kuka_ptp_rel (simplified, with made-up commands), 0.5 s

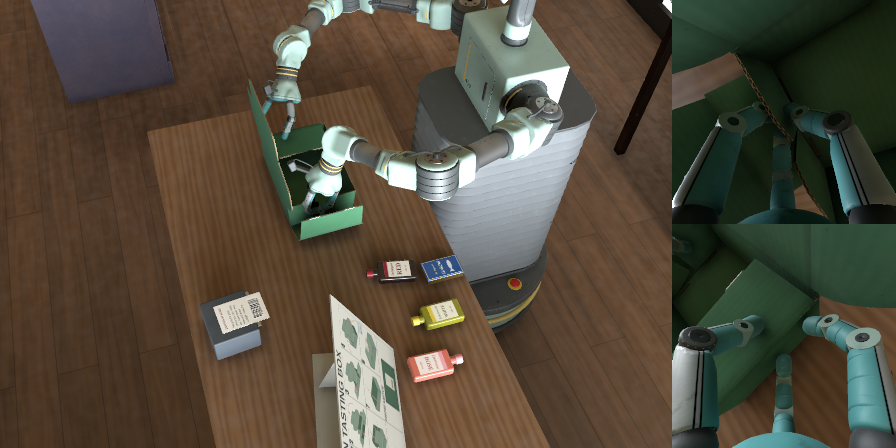R joints 85 44 -90 88 -88 51 -79, 623 -125 79, 33 63 -70, 31 -77 -56, 45, tips 0 -31 146, 25 15 146, -26 15 146. L joints 103 27 -112 93 -120 79 -41, 603 141 55, 32 2 -95, 5 -100 0, 0, tips 0 7 146, 6 -5 145, -3 -5 145. Torso joints 246. Base. Camera 906 1322 1586, -18 -58 -80, -96 29 1

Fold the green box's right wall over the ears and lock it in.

R: PTP_REL {A1 8.17, A2 -7.36, A3 -10.47, A4 3.47, A5 -20.21, A6 9.15, A7 22.13}
R: GRIP(44.5)
R: SET_thumb({thumb_x 0.0, thumb_y 1.3, thumb_z -0.2})
L: PTP_REL {A1 -0.04, A2 -0.06, A3 0.00, A4 -0.13, A5 0.04, A6 0.00, A7 -0.07}
L: GRIP(40.5)
